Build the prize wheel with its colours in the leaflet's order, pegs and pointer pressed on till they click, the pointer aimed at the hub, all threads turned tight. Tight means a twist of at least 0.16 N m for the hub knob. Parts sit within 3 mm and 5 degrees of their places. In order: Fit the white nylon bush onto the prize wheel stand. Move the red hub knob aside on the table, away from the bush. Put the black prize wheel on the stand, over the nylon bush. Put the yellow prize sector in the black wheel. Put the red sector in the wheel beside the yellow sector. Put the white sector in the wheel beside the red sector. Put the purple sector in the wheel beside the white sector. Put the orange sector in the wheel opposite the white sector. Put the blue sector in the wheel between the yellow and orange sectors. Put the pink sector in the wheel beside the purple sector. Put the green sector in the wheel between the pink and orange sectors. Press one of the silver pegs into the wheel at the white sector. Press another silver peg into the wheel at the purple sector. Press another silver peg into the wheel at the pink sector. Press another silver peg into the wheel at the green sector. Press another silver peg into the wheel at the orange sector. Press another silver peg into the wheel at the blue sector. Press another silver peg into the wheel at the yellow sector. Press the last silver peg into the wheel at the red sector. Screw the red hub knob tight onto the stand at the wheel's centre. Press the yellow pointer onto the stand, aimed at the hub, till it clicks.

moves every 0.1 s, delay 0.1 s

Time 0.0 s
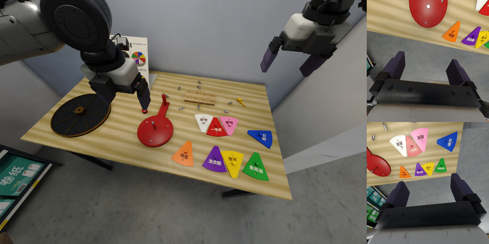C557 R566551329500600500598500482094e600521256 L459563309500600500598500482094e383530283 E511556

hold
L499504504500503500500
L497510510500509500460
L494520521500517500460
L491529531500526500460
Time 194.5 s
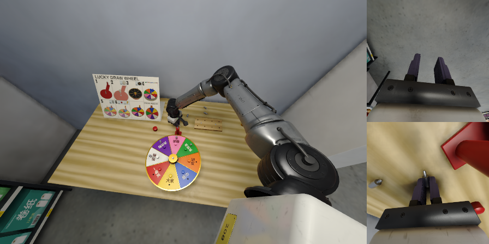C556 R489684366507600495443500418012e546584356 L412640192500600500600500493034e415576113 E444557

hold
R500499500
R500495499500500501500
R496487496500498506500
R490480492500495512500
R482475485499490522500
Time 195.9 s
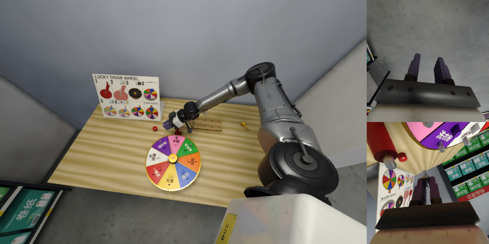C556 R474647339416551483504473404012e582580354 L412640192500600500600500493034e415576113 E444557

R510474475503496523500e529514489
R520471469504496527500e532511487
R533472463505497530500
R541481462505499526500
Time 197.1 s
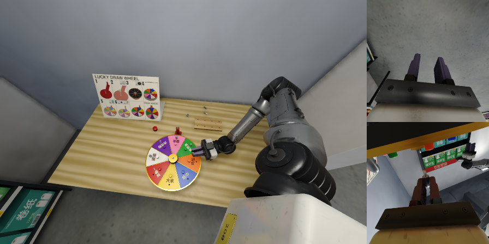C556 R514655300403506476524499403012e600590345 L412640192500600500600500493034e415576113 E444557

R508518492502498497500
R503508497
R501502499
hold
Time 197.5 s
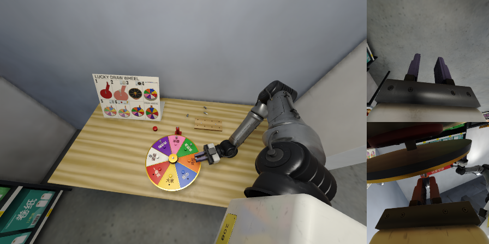C556 R516659298404509474526500403012e600593344 L412640192500600500600500493034e415576113 E444557

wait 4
R501501499
R503502497
R503502496
R502503497
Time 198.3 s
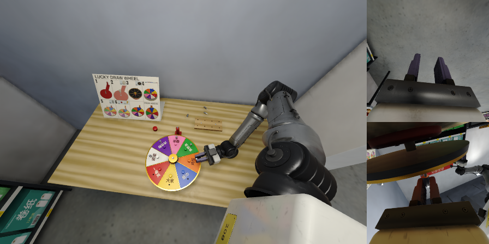C556 R517660297404509474526500403012e600593344 L412640192500600500600500493034e415576113 E444557

R501503499
R500504500
R500505500
R500506500
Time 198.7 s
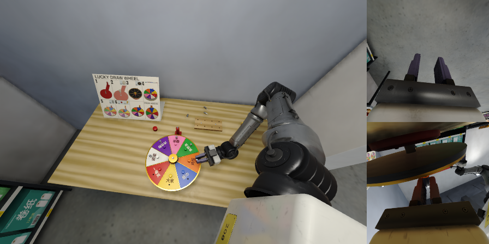C556 R517662297404509474526500403012e599595344 L412640192500600500600500493034e415576113 E444557

R500505500
R500505500
R500505500
R500505500
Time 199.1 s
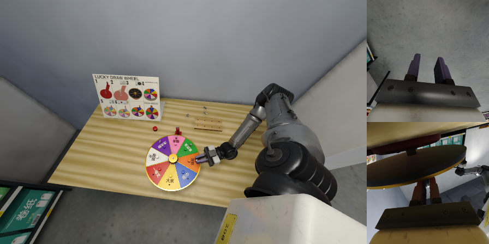C556 R517663297404508474526500403012e598596344 L412640192500600500600500493034e415576113 E444557

hold
hold
hold
R501504500
R501506500
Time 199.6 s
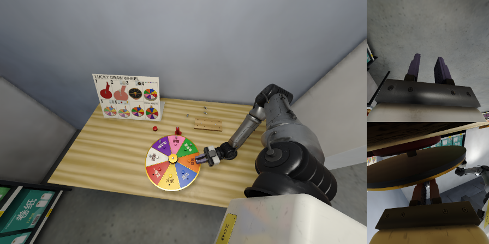C556 R517664297404508474526500403012e598597344 L412640192500600500600500493034e415576113 E444557

R500508500
R500508500500500499500
R500506499
hold
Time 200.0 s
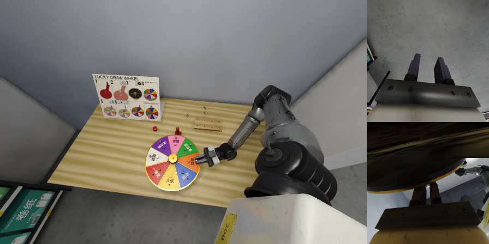C556 R517665297404507474526500403012e597598344 L412640192500600500600500493034e415576113 E444557

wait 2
R500503500
R500502501
R500500505
R500499511
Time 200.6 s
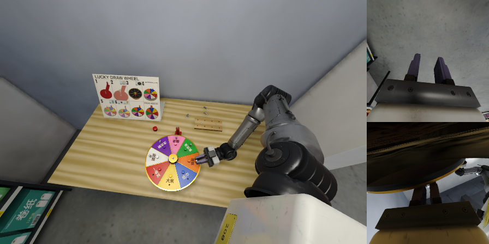C556 R517665297404508474526500403012e598597344 L412640192500600500600500493034e415576113 E444557

R500498518
R498498523
R496499525
R494499525
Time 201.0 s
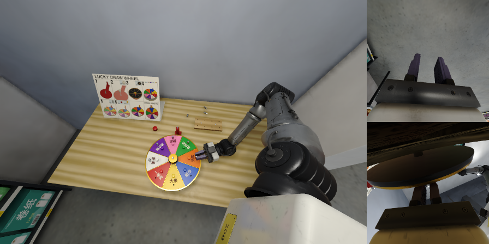C556 R517665305404509474526500403012e599593345 L412640192500600500600500493034e415576113 E444557

R492500525
R490500524e494496504
R489500522
R490500518
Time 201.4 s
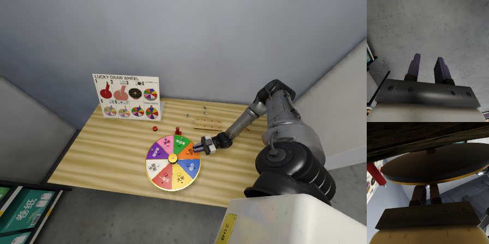C556 R513665315404509474526500403012e597592346 L412640192500600500600500493034e415576113 E444557

R492500512
R495500508
R497500504
hold
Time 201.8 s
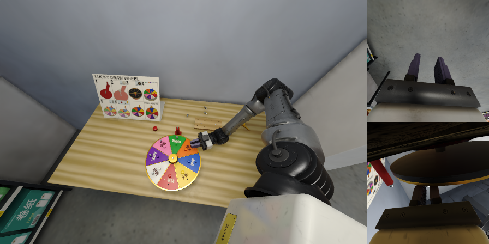C556 R510665320404508474526500403012e596592347 L412640192500600500600500493034e415576113 E444557

hold
R500500500500500500516
hold
hold
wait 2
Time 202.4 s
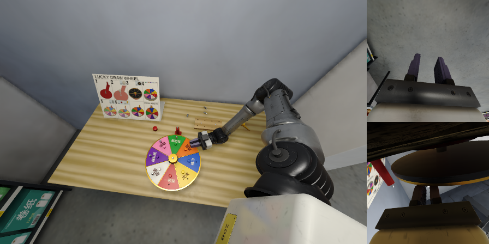C556 R510665320404508474526500403019e596592347 L412640192500600500600500493034e415576113 E444557

hold
hold
hold
R502498501
R504495502500501499500
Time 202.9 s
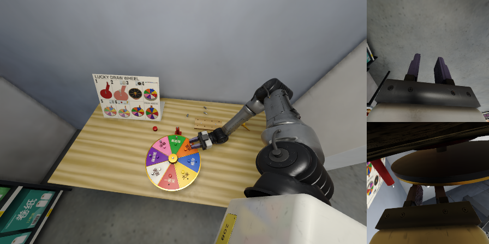C556 R510664320404508474526500403028e596592346 L412640192500600500600500493034e415576113 E444557

R506489504500504497500
R506483508501508494500
R503479515502515489500
R500477522502521485500
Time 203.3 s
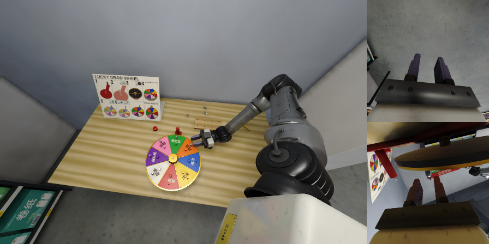C556 R512658324402518487513500401028e603583345 L412640192500600500600500493034e415576113 E444557

R500482524500522484500
R499488524498520485500
R499491524498519486500
R499493525498519487500
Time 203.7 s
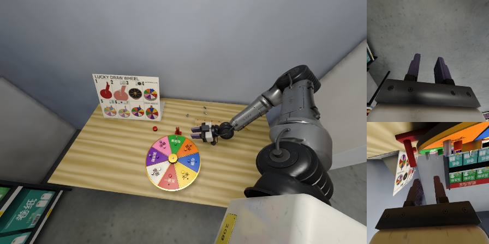C556 R512652334409539515483499401028e608574343 L412640192500600500600500493034e415576113 E444557

R499496526496519487500
R499498527495519486500
R500499529494520486500
R500500530493522486500
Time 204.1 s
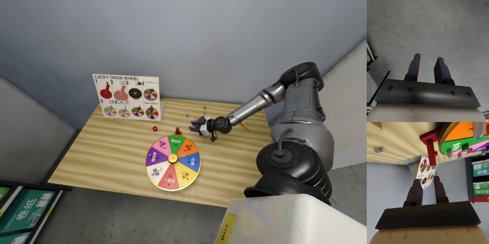C556 R512650346426557535456499410028e608573343 L412640192500600500600500493034e415576113 E444557

R500502531491523485500
R500505534488525485500
R501507538485528484500
R501510538483530485500
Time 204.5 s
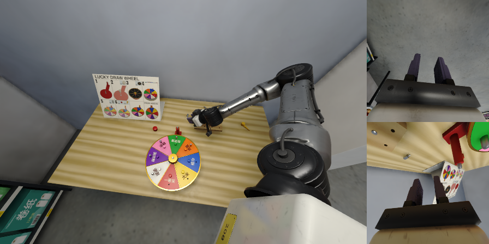C556 R512652361456577546426498432028e603576346 L412640192500600500600500493034e415576113 E444557

R500512537481531486500
R499515535480531489500
R499517534479531491500
R499521531478530494500e468513510
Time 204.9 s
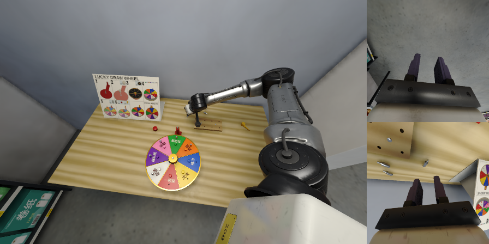C556 R512658376489594532404499472028e591583350 L412640192500600500600500493034e415576113 E444557

R498524528477531496500
R497525523478530499500
R498527517479527501500
R499524511484522501500
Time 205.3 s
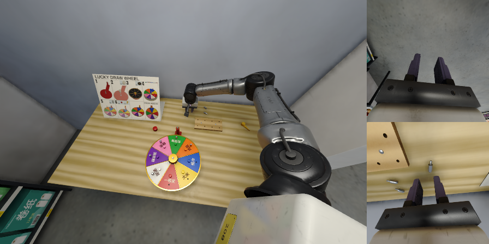C556 R511669386499600502401499515028e579589353 L412640192500600500600500493034e415576113 E444557

R499518507489515501500
R499510503495508501500
R500504501499503501500
hold
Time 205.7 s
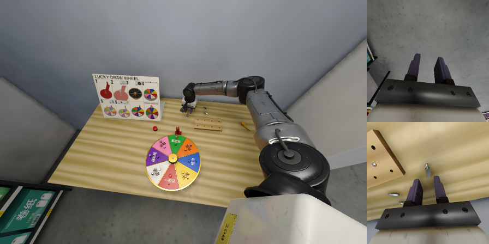C556 R510674388497600492405500530028e575593353 L412640192500600500600500493034e415576113 E444557

R501500500500500500500
hold
hold
R500500500
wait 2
R499503500
R499506500
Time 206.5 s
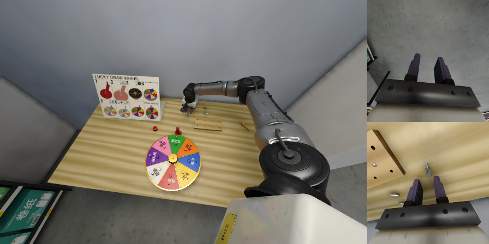C556 R510674388497600492405500530028e575593353 L412640192500600500600500493034e415576113 E444557

R499511500
R499515500500501500500
R499516500
R499515500
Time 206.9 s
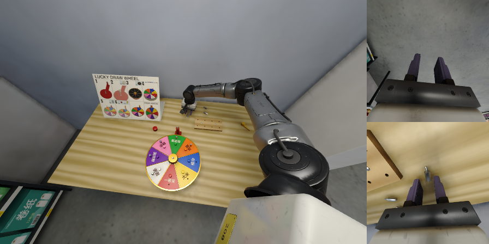C556 R510680388497600491405500531028e572596353 L412640192500600500600500493034e415576113 E444557

R499512501
R499509500
hold
R500502500
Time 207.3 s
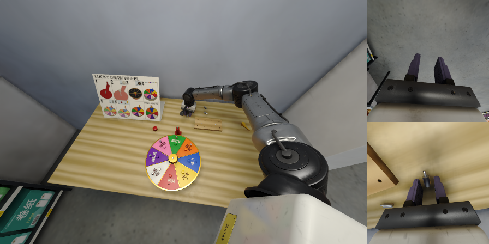C556 R510683388497600492405500531028e571598352 L412640192500600500600500493034e415576113 E444557

hold
R500502500500500500472
hold
hold
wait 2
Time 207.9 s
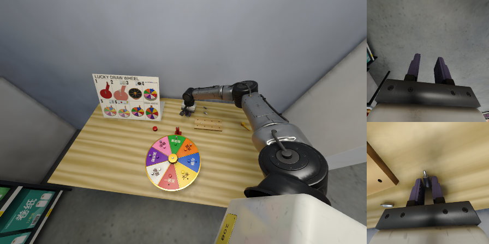C556 R510683388498600492405500531013e571598352 L412640192500600500600500493034e415576113 E444557

hold
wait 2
R499498500
R500494500501499500500
R507487503507497498500
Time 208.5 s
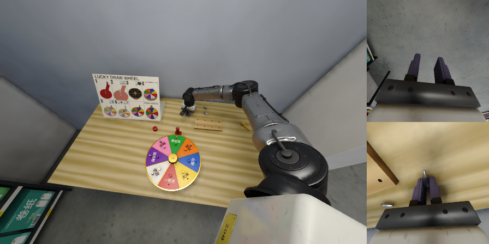C556 R510682388497600492405500531012e571598352 L412640192500600500600500493034e415576113 E444557

R516482508514493496500
R524479514525487494500
R528476517534483493500
R521472515538480496500
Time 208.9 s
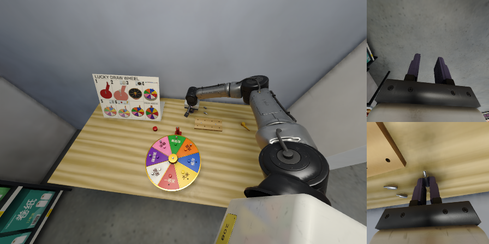C556 R519673393504596526401500514012e582590352 L412640192500600500600500493034e415576113 E444557

R512469512539478499500
R502467504538475503500
R494465494536473506500
R486467479532470508500
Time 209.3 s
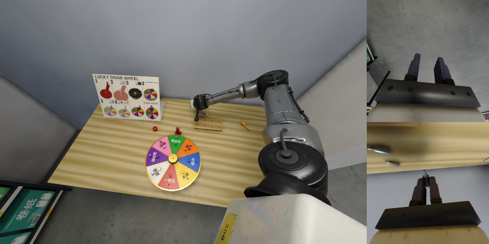C556 R521659395483568571402499478012e595583349 L412640192500600500600500493034e415576113 E444557

R480470466529468510500
R478476453524466512500
R479482443519465512500
R482490436514466510500
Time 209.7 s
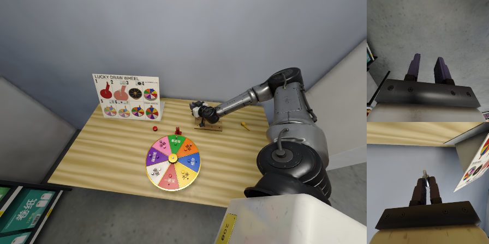C556 R512649376439535571424501435012e602579346 L412640192500600500600500493034e415576113 E444557

R485496432511467509500
R490501430507468509500
R495505429504469508500
R500509430502471506500
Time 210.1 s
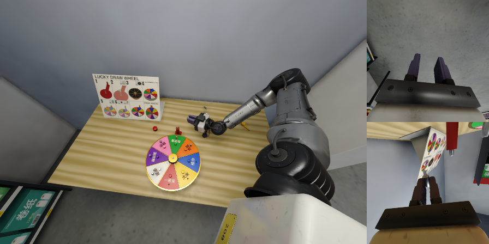C556 R508648347410519539461503408012e604581345 L412640192500600500600500493034e416576113 E444557

R504511430501472505500
R508513431500472505500
R512514432499473504500e493514501
R514517437499475503500
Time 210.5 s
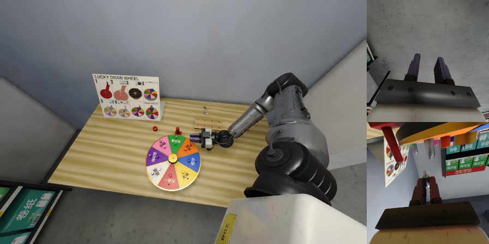C556 R511653317401512500500501400012e603586345 L412640192500600500600500493034e415576113 E444557

R514517445499478503500
R512516459499483502500
R508512475499489501500
R504507489
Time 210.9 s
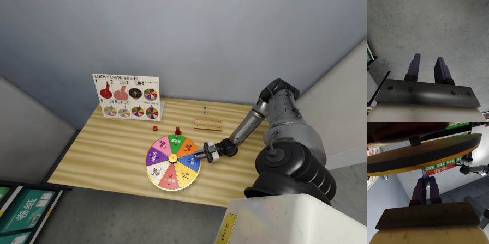C556 R516658299403508475525500403012e600592345 L412640192500600500600500493034e415576113 E444557

hold
hold
hold
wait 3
R501502498
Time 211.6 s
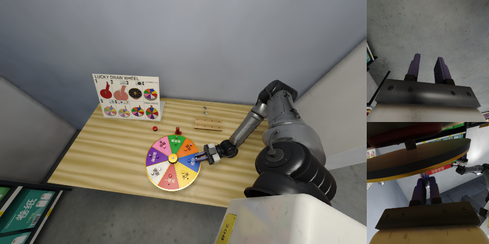C556 R516659298404509474526500403012e600592345 L412640192500600500600500493034e415576113 E444557

R501503497
R502504496
R501504497
R501504499
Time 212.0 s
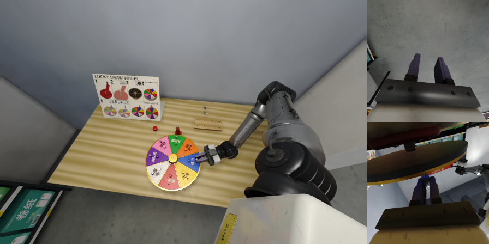C556 R517660297404509474526500403012e599594344 L412640192500600500600500493034e415576113 E444557

R500504500
R500504500
R500505500
R499505500
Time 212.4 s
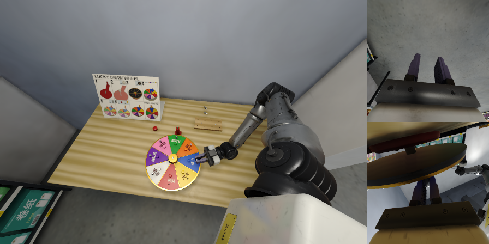C556 R517662297404508474526500403012e599595344 L412640192500600500600500493034e415576113 E444557

R499505500
R499505500
R499505500
hold
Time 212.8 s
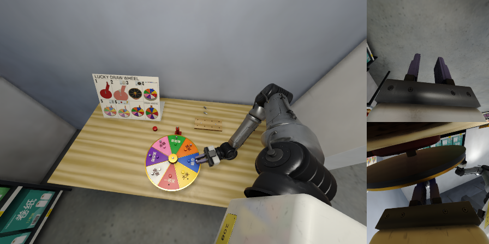C556 R517664297404508474526500403012e598596344 L412640192500600500600500493034e415576113 E444557

hold
hold
R499504500
R499506500
R499508500
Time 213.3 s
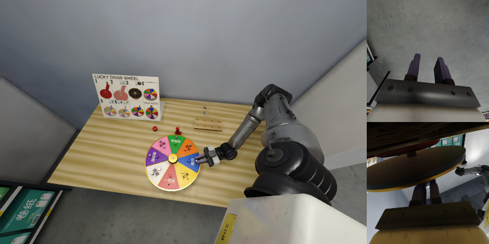C556 R517664297404508474526500403012e597597344 L412640192500600500600500493034e415576113 E444557

R499508500
R499505500
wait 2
R499504500
R499502501
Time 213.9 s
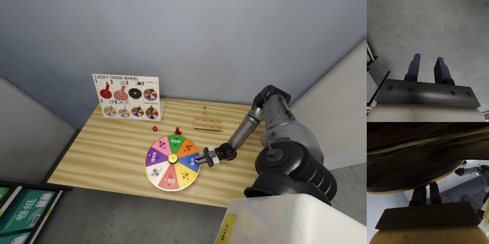C556 R517665297404507474526500403012e597598344 L412640192500600500600500493034e415576113 E444557

R499501505
R499499511
R498498518
R497498523
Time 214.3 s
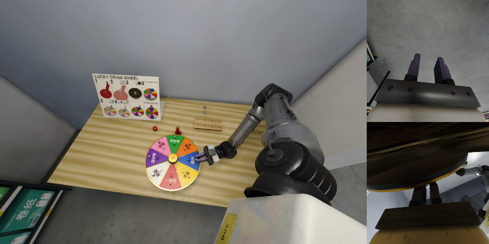C556 R517665301404509474526499403012e598595345 L412640192500600500600500493034e415576113 E444557

R495499526
R493500526
R490500526
R489500525
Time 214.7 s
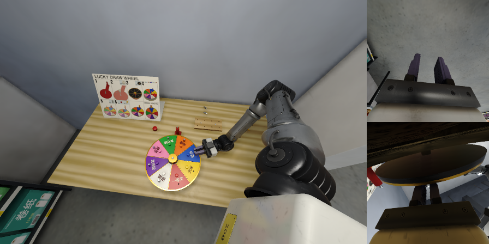C556 R515665311404509474526500403012e598592345 L412640192500600500600500493034e415576113 E444557

R488500522
R489500518
R491500513
R493500508
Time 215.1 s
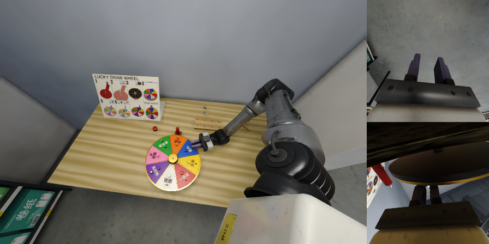C556 R511665319404508474526500403012e597592346 L412640192500600500600500493034e415576112 E444557

R496500504
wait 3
R500500499500500500516
hold
hold
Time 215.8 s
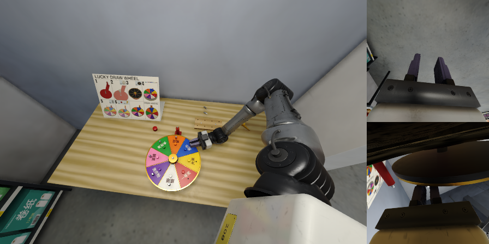C556 R510665320404509474526500403012e597592346 L412640192500600500600500493034e415576113 E444557

hold
hold
hold
hold
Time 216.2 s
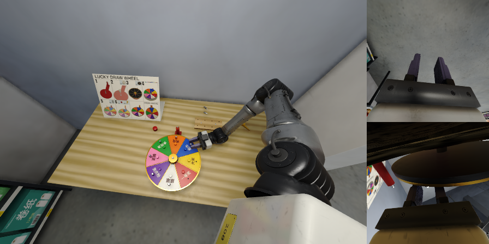C556 R510665320404509474526500403028e597592346 L412640192500600500600500493034e415576113 E444557

hold
R502498501
R504494502501500500500
R505484506504500499500
R503474512509500498500
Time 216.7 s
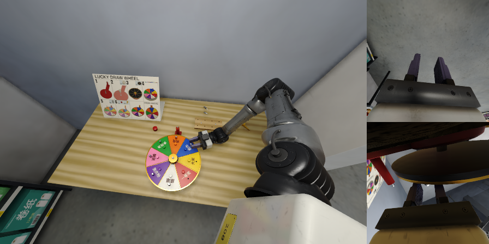C556 R511663321404509474526501403028e599589346 L412640192500600500600500493034e416576113 E444557

R498465523517501495500
R493461532525501492524
R490463543531502489500
R490469553534503486500
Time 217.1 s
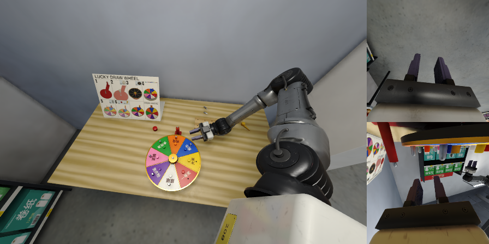C556 R510648332405525480526526407028e608573343 L412640192500600500600500493034e415576113 E444557

R492477560534504483500
R496484562532505482500
R500492557526506482500
R503498549520507483500
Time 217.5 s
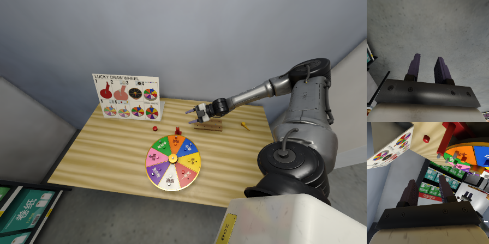C556 R507639356414551505532560427052e611567341 L412640192500600500600500493034e415576113 E444557

R506502545516506483500
R511508550516507478500
R518517557516509472500
R526524559515510467500
